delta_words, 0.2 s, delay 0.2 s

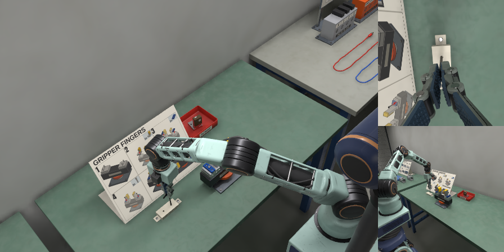R -160 1314 879, 3 100 3, 82 -1 -58, 4. Base. Camera 1426, -4 73 68, 100 6 0

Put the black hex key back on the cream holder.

R right 1 down 8 close 4
